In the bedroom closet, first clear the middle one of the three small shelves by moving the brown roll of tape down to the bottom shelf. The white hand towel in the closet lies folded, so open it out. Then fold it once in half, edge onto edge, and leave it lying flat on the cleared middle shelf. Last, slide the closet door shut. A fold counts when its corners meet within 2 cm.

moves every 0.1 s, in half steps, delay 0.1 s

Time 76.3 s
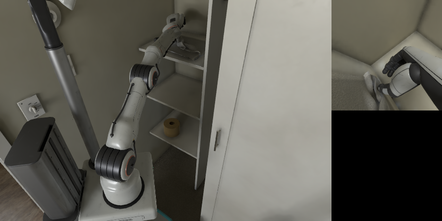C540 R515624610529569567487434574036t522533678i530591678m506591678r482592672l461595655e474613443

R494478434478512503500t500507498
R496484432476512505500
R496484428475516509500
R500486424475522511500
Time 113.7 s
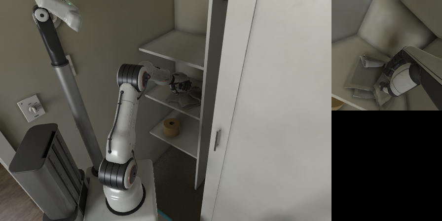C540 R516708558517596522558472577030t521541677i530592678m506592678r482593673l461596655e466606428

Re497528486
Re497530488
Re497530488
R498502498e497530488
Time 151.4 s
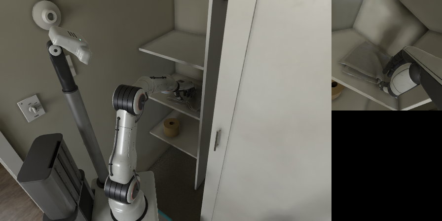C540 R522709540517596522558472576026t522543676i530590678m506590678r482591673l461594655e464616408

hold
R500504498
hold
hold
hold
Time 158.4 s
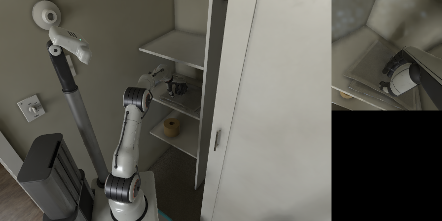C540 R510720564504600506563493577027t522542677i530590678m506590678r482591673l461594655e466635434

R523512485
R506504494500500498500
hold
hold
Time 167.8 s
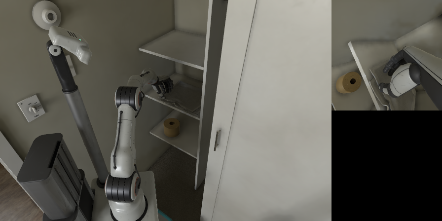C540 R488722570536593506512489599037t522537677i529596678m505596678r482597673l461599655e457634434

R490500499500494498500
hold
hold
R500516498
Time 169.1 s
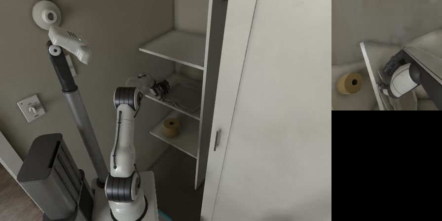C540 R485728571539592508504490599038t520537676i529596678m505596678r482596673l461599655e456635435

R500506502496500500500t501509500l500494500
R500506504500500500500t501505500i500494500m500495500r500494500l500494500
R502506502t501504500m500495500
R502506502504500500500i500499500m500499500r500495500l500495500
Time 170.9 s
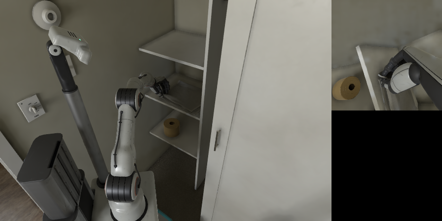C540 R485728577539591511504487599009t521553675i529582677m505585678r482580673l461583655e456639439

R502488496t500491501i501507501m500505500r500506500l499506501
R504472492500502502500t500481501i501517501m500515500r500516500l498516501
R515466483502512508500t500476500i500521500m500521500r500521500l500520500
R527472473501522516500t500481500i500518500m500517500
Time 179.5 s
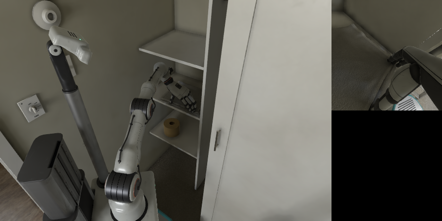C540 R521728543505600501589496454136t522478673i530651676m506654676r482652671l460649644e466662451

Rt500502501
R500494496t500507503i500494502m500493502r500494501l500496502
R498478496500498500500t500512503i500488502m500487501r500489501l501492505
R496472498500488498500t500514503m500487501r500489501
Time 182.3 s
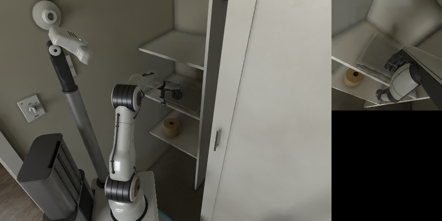C540 R496719547505600505566493575076t521518677i529615678m506614678r482614672l461617655e460622419

R429514522492488508500t500499500i500499500m500500501
R445522521496492506500t500505500i500498500m500498500
R463532518498496504500t500502500i500499500m500499500
R479530513t500506500i500496500m500498500
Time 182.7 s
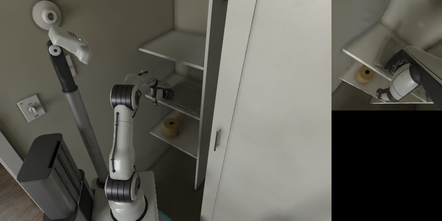C540 R482722552501600500561499580071t521520677i529613678m506612678r482614672l461616655e456625424

R490526505t499500500i501500500m500501500
R496522500t500499500m500501500
R500518498t500498500
hold
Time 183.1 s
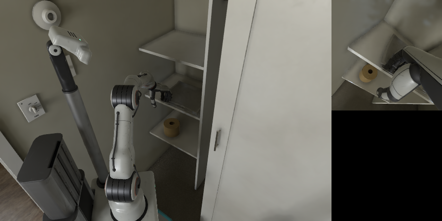C540 R480728553500600500560500580070t521521677i530612678m506612678r482614672l461616655e456628427

R500506498i500501500
hold
hold
R498504506
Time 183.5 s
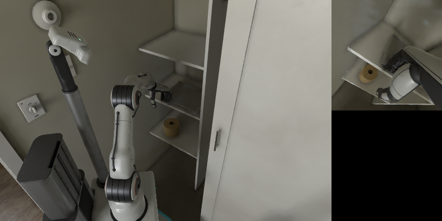C540 R480728554500600500560499580070t521521677i530611678m506612677r482614672l461616655e456628427

R493506516m500501501
R491506520i499501501
R491506520
R491506520i500502501m500502501
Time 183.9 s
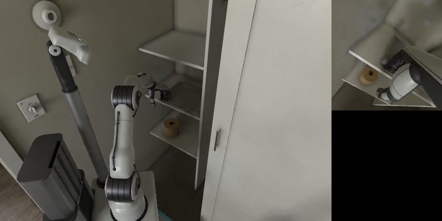C540 R479728557500600500560499580070t521521677i529612678m506611678r482614672l461616655e455630430

R493506518
R495508510i501501500m500502500
hold
hold
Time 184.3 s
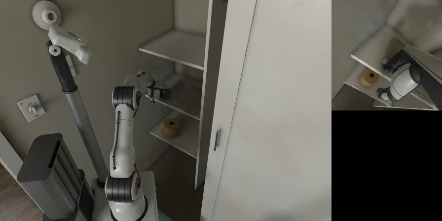C540 R478728561501600500560499580070t521521677i529612679m506612678r482614672l461616655e455632433

hold
R494506498498496502500
R490506499498490502500i501501500
R488506499500488500500i501500499
R488506499500490500500
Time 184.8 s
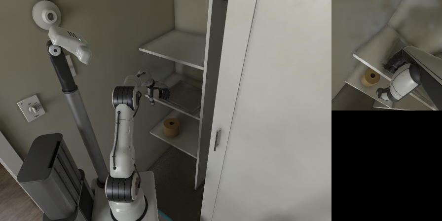C540 R476728561501600501557499582071t521521677i530613678m506613678r482614672l461616655e455632433

R492506498498494502500
R496506498m500500501
R498506498500498502500i500499500
Rm500499501
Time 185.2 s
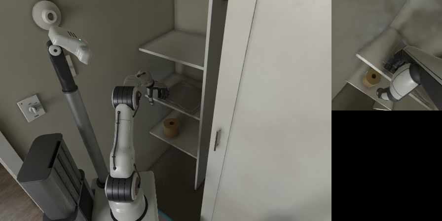C540 R475728561501600500554499584071t521521677i530613677m505613678r482614672l461616655e455632432

hold
R500504496t500503500i500497501m500497500r500497500l500497500
R500492496t500509500i500492501m500491500r500492500l500492500
R502480500t500512500i500488501m500487500r500488500l500488500
R513478513500502500500t500511500i500487500m500487500r500488500l500488500
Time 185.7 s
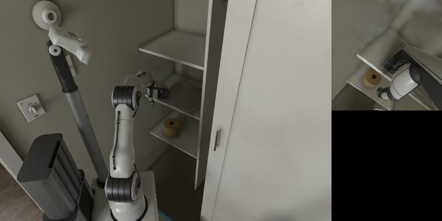C540 R475728561500600501553499585065t521524677i530610678m505609678r482610672l461612655e455632432

R523486523502502498500t500510500i500487500m500488500r500488500l500488500
R527496527504502498500t500509500i500493500m500494500r500495500l500495500
R526498529506502498500t500504500i500495500m500496500r500495500l500495500
R528498530506502496500t500500499r500497500l500498500
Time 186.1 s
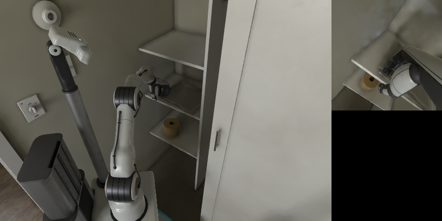C540 R479724566501600502554498584036t521537677i530594679m505594678r482596672l461598655e456634435

R526500529504502496500t500503499i500496499m500498499
R524500529504502496500t500502500i500500499m500499500
R523500525506502498500
R515500515504502498500
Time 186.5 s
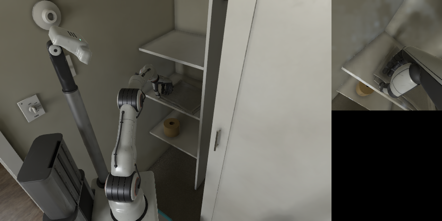C540 R485724573503600504556494583030t522540676i530591678m505592678r482593672l461596655e458640439

hold
hold
hold
hold
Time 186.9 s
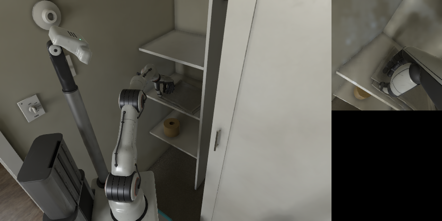C540 R487724575504600506556493582031t522540677i530592678m505592678r482593672l461596655e459642441

hold
R500512498
R500522500500500502500
R500524500498500502500
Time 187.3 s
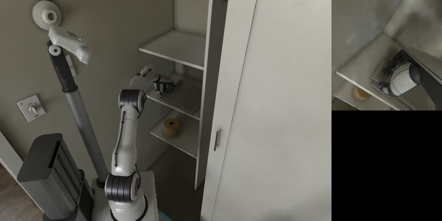C540 R487725576504600506556493582031t522540677i530592678m505592678r482593672l461596655e459642441

R500516498
hold
Ri500500501m500501500
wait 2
R500506500502500498500t500503500i500497500m500497500r500498500l500497500
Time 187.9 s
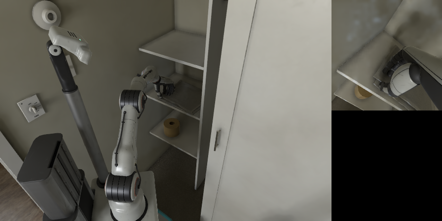C540 R487727576504600505556494582030t522541677i530592678m505592678r482593672l461596655e459643442

R502506502t500505500i500494500m500495500r500496500l500495500
R502506502502500498500i500494500m500495500r500496500l500495500
R504506502t500505500i500494500m500495500r500496500l500495500
R504506502502500498500t500505500m500496500r500496500l500496500
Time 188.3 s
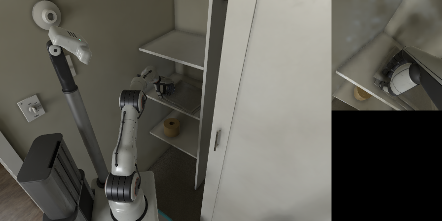C540 R487727577505600507556492582022t522544677i530587679m505588678r482589672l461592655e459643442

Rt500504499i500496499m500499500r500492500l500493500
R502506498502500500500t501511497i500493498m500497499r500491500l500493500
Rt501515495i499491497m500496498l500494500
R500504498t501512497
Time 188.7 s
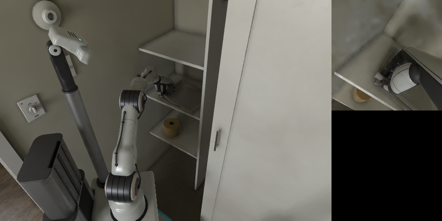C540 R488728577505600508556490582012t522550676i530582678m505584677r482581673l461584655e459644442

Rt500506498i500495498
Rt500504499i500496499m500499500
Rt500502499r500499500l500499500
Rt500501500i500497500m500500501
Rt500498501i500501500m500502501r500503500l500503500
Rt499491501i500507500m500507501r500510500l500510500
Rt499488501i500511500m500510501r500514500l499514500
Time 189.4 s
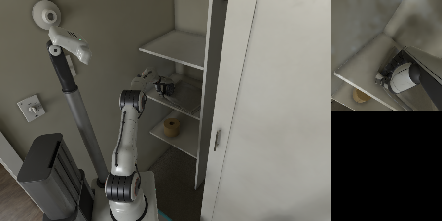C540 R488728578505600508556490582007t522554675i530581678m505582677r482578672l461581655e459644442

Rt499488501i500511501m500509501r500511500l501510500
Rt500490501i500508501m500507501r500506500l501506500
Rt500493501i500505500m500505500
Rt501494501
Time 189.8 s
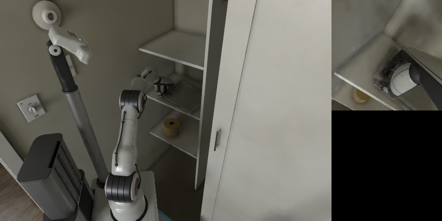C540 R488727578505600508556490582028t521542676i530592678m505592678r482592672l461594655e459644442

Rm501502500
R498506496t501498500i500502500m501502500r500499500l500499500
R496506494498500502500t501506499i500497500m500499500r500497500l500497500
R496506492t501513497i500493498m500497499
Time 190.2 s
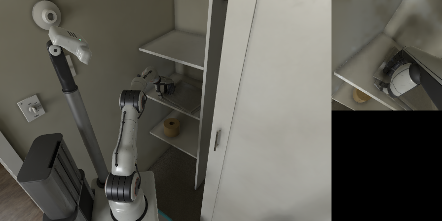C540 R488727577505600508556490582033t521541676i530595678m506594677r482593672l461595655e459643442

R496504492498500500500t502518496i500490498m500495499
R496504492498500502500m500496499
R496502494496500502500t500506499r500499500l500499500
R498502494t499498501i500499500r500498500l500498500
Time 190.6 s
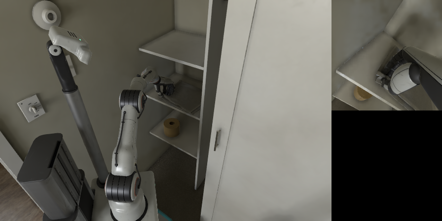C540 R487728576504600507556492582011t523557673i530587676m506590676r482590672l461592655e459643442

Rt499495502i500501501m500499501r500497500l500497500
Rt499493502
Rt499494502i500502501m500500501r500498500l500498500
Rt500495502r500498500
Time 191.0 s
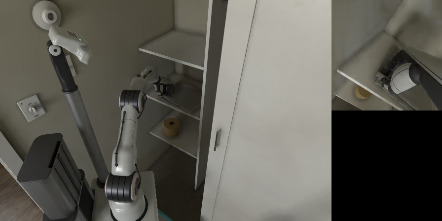C540 R487728576504600505556493582014t522553674i530587677m506590677r482587672l461590655e459643442

Rt500496501
Rl500499500
R500502498
R500492498500498500500t500497501i500502501r500502500l500502500
R498482498500494502500t500493501i500504501m500503501r500506500l500506500
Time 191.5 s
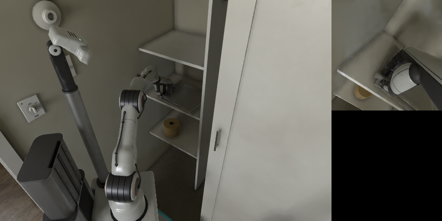C540 R487728576504600505556493582019t522548676i530588677m506590677r482585672l461588655e459643442

R496484498500484502500t500492501i500505501m500504501r500509500l500509500
R494492500500472500500t500493500i500504500m500504500
R490498499500466500500
R490498499500466502500
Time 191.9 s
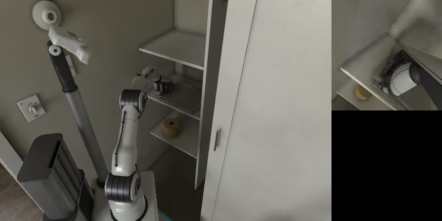C540 R486725576503600505546494589032t521540677i530593678m506593678r482593672l461596655e460642440

R492500500500468502500
R494500500500472502500
R496500500502484502500
hold
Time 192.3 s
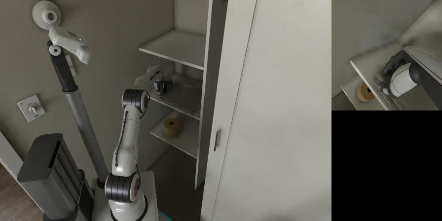C540 R484725576502600504523495597034t521539676i530594678m506594678r482594672l461597655e463642440

hold
Rm500505499r500505500l501508500
Rm500506500r501508502l501506500
Rm500508502r502508502l501508500
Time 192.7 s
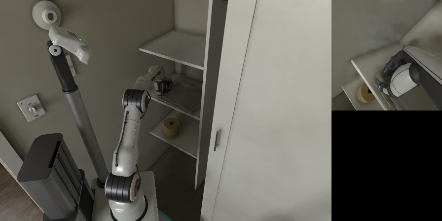C540 R484725576501600505521495598034t521539676i530594678m506595677r482595672l461599655e463641440

Rm501508502r501508501l501508500
Rm501508502r500509501l501508499
Rm500509502r500509501l501508499
Rm500509501r500509501l502508499
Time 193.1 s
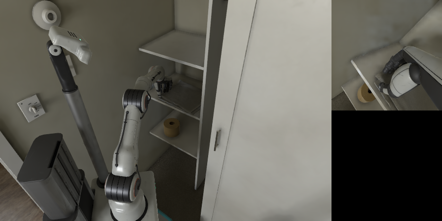C540 R484725576501600505521495598040t521538676i530594678m507606679r484607674l463610655e463641440

Rm500509501r500509501l501508499
Rm500509501r499509500l500508499
Rm500509501r499509500l499507499
Rm500509501r499509500l499507499
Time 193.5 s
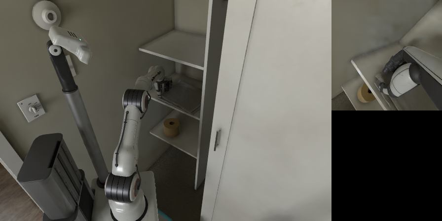C540 R484725576501600505521495598046t521538676i530594678m507617681r483619676l464620654e463641440

Rm500509500r500509500l499507498
R498502498m500509500r500509499l499507498
R494508502m500509500r500509499l498507498
R490514503m500509500r499509499l498507498
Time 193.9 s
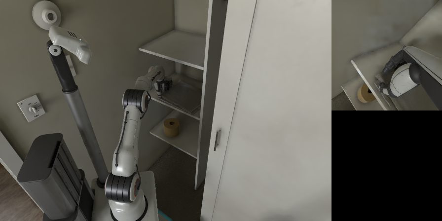C540 R484725576501600505521495598051t521538676i530594678m506627682r483629676l463628652e463641440

R494516502m500509499r499509499l498507498
R498514500m500509499r499509498l499507497
Rm500509499r500509498l499507497
Rm500509499r500509498l499507497
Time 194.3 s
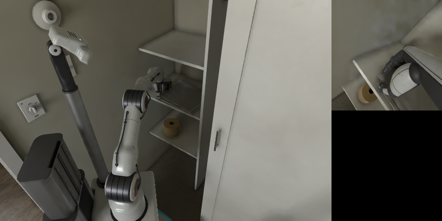C540 R482728577501600505521495598058t521538676i530594678m506640681r482642674l460638649e463643441

Rm500509498r500509498l498507497
Rm500509498r499509498l498507497
Ri500496500m500509498r499509497l498507496
Ri501496500m500509498r499509497l498506496
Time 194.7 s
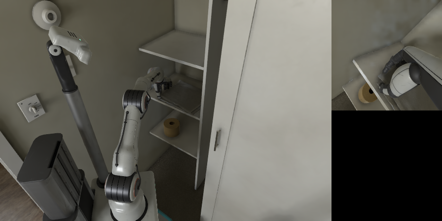C540 R482728577501600505521495598064t521538676i530594678m506652679r481653671l458647645e463643441

Ri501496500m500509497r499509497l499505497
Ri500496500m500509497r500508497l499502499
Ri500496500m500509497r500506498l500501500
Ri500496500m500507498r500505498l499502498
